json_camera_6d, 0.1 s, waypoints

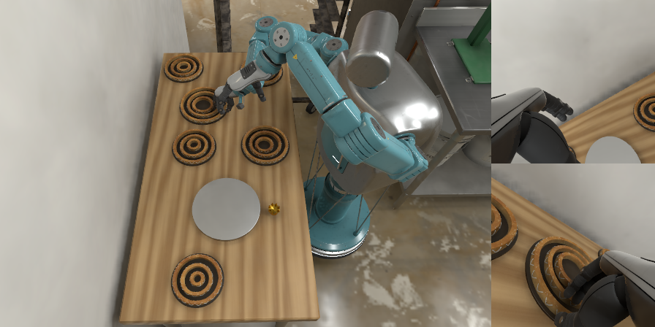R -92 -231 1401, -8 51 86, -88 -44 18, 22, tips 15 28 124, 21 64 125, 4 66 125. L -9 -166 920, -1 54 84, 96 -24 16, 96, tips 15 12 123, 21 -106 124, 4 -106 125. Base. Camera 1976, 1 -54 -84
{"right": {"position": [-0.092, -0.231, 1.401], "rotation": [-0.466, 0.742, -0.482, -0.881, -0.438, 0.177], "gripper": 0.022, "thumb": [0.015, 0.028, 0.124], "index": [0.021, 0.064, 0.125], "middle": [0.004, 0.066, 0.125]}, "left": {"position": [-0.009, -0.166, 0.920], "rotation": [-0.291, -0.808, 0.513, 0.957, -0.243, 0.161], "gripper": 0.096, "thumb": [0.015, 0.012, 0.123], "index": [0.021, -0.106, 0.124], "middle": [0.004, -0.106, 0.125]}, "base": [0.000, 0.000, 0.000]}

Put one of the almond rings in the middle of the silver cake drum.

{"right": {"position": [-0.090, -0.227, 1.406], "rotation": [-0.465, 0.743, -0.481, -0.882, -0.438, 0.177], "gripper": 0.018, "thumb": [0.015, 0.033, 0.123], "index": [0.021, 0.061, 0.124], "middle": [0.004, 0.065, 0.124]}, "left": {"position": [-0.009, -0.166, 0.920], "rotation": [-0.291, -0.808, 0.513, 0.957, -0.243, 0.161], "gripper": 0.096, "thumb": [0.015, 0.012, 0.123], "index": [0.021, -0.106, 0.124], "middle": [0.004, -0.106, 0.125]}, "base": [0.000, 0.000, 0.000]}
